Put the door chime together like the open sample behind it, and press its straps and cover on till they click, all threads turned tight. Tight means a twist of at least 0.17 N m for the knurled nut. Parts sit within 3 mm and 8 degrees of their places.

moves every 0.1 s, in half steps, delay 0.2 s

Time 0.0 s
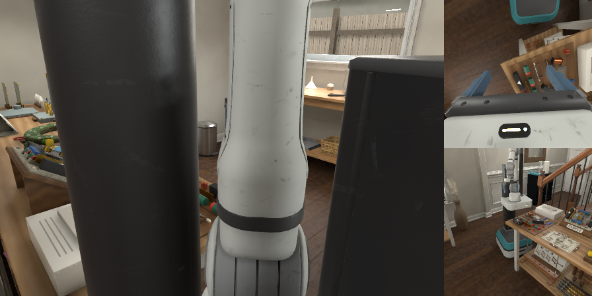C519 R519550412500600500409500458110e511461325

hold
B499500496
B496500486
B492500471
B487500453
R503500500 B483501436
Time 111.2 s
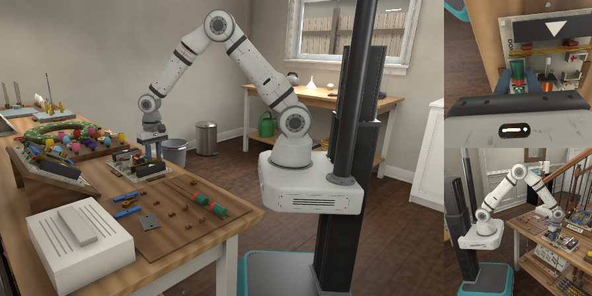C519 R434607525500600500426500433030e501483516

R552476423500500500504
R565488404
R574496396
R576500392
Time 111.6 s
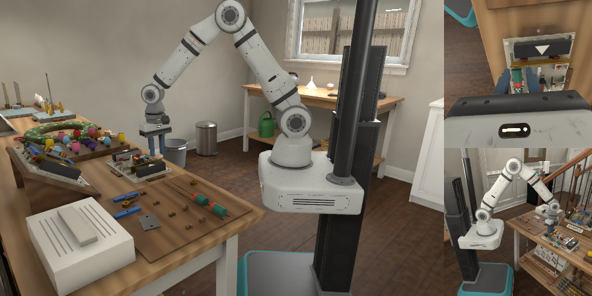C519 R442600513499600500426499433033e510476509

R576500392
R576500392
R576500392
R576500392
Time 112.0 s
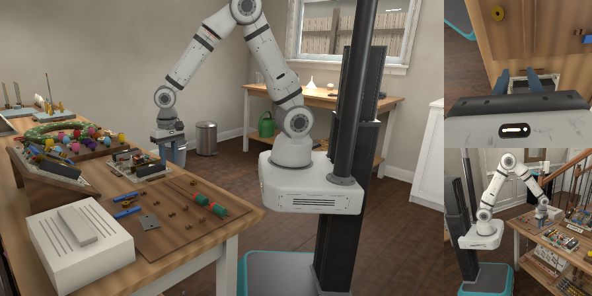C519 R458599491499600500426500433034e520471499

R574500390
R574500390
R570502397
R561504412
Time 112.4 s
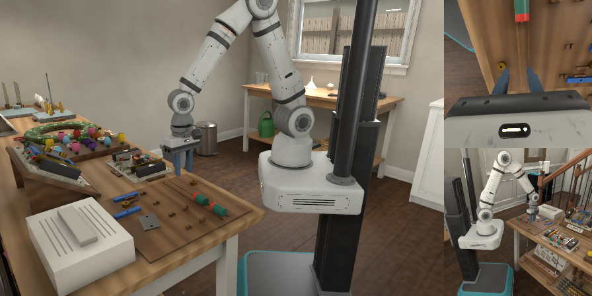C519 R473599469499600500426500433034e528469491

R543512436
R524522463
R508524485
hold
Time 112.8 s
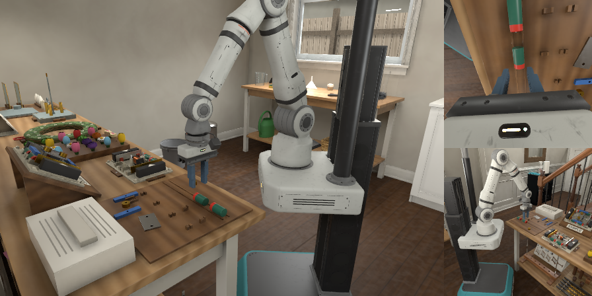C519 R484601453499600500426500433034e530469484

hold
R500500500
hold
R500506500
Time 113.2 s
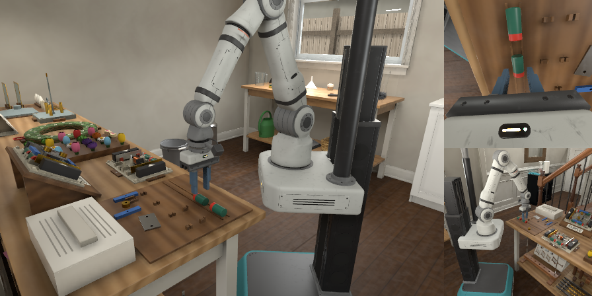C519 R485603452500600500426500433034e529470484

R500512500
R500522500
R500528500
R499530498
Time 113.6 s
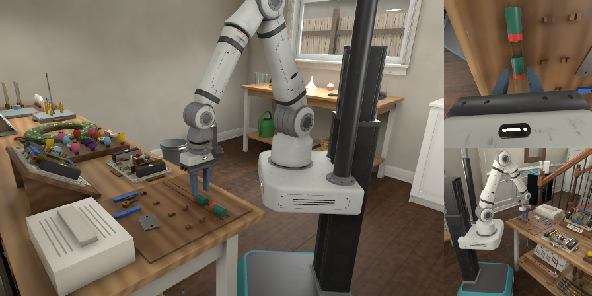C519 R485606452500600500426500433034e528471482

R500526500
R500518500500500500466
hold
hold
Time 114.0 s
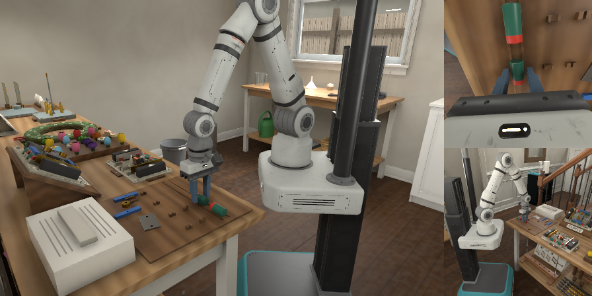C519 R485611452500600500426500433034e524473479

hold
hold
hold
R500490500
R500474500
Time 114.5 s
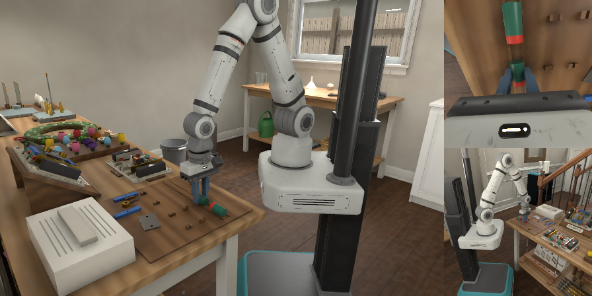C519 R485612452500600500426500433024e524473479

R498450501500498500500
R495428504500494500500
R480426517500478500500
R459446535500454500500
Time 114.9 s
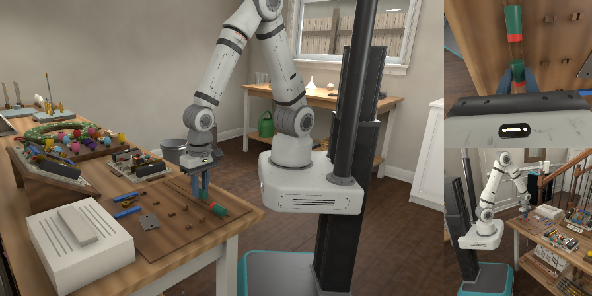C519 R484600452500600499428499430024e530469484

R435472554500432500500
R420490564500414500500
R413498570501406502500
R410500573501402502500
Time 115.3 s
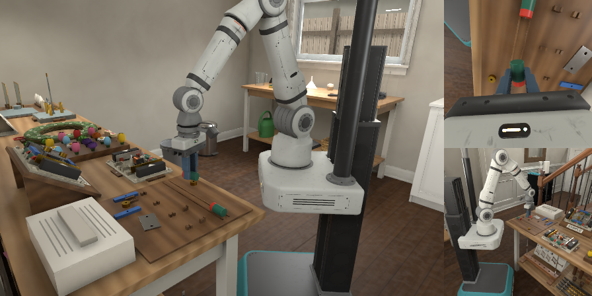C519 R472595462500600499464499407024e529468491

R410500573501402502500
R413502573501400502500
R411502572501400502500
R411500572501402502500
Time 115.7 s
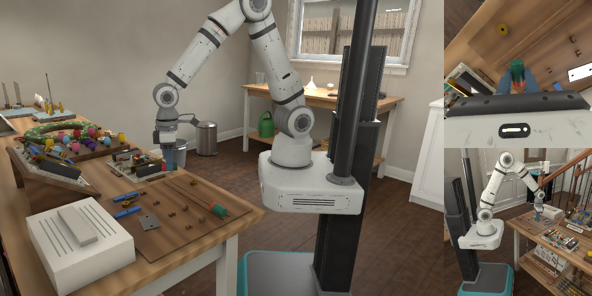C519 R454595477500600499533499406024e519472495

R410500573501402502500
R411500572501402502500
R411500572501400502500
R411500572501400502500
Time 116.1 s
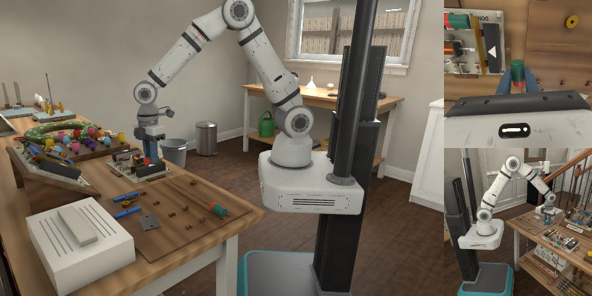C519 R436595492500600499586499449024e507478501

R411500572501402502500
R411500572500402500500
R414502569500406500500
R420506564501412502500
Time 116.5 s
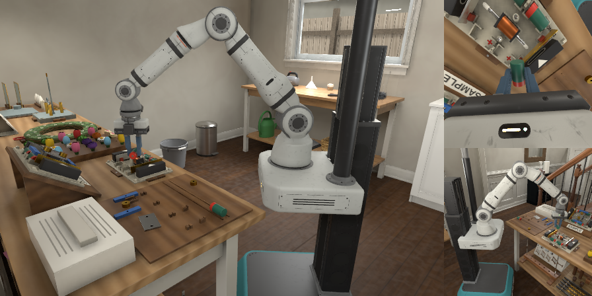C519 R417595507500600499598500518024e495487507

R435520551501428502500
R458540534501452502500
R479552518498474501500
R493546504
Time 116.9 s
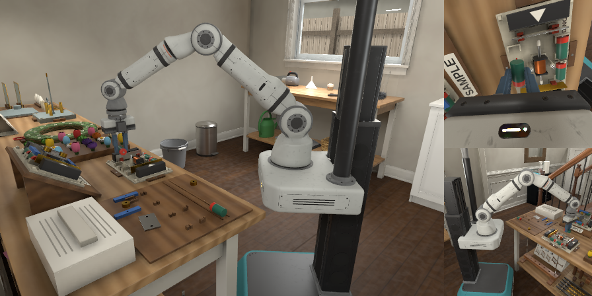C519 R403601518500600500576500565024e485498512

R500530500
R502514499
hold
hold
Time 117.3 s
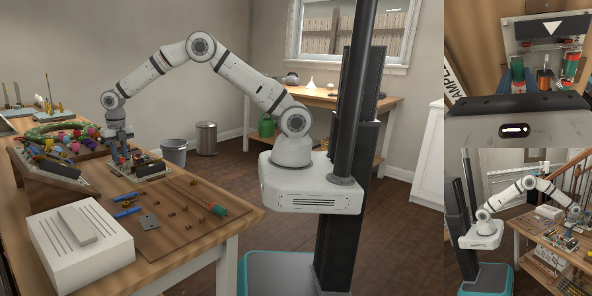C519 R402606518500600499574501567024e482501513

R498504501
R498508501
R498510501
R500508500
R500512500
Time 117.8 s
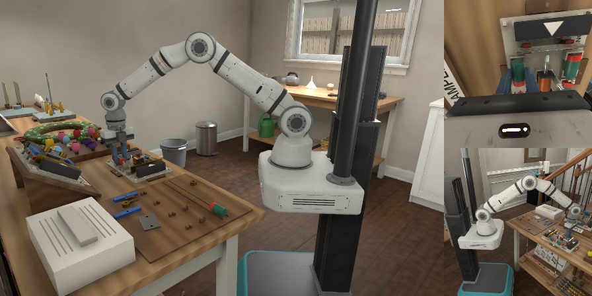C519 R402608519500600499574501567024e482502513

R500516500
R500520500
R501520502
hold
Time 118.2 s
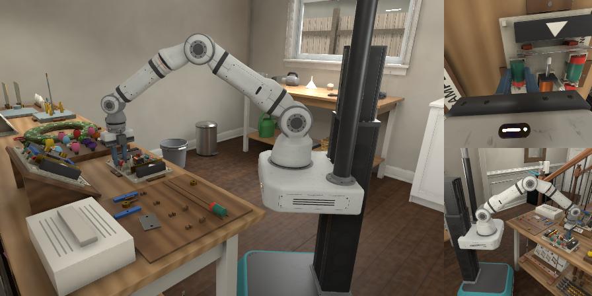C519 R402610519500600499574501567024e481504513

R501512502
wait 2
R500508500500500500510
R500508500500500500506
hold
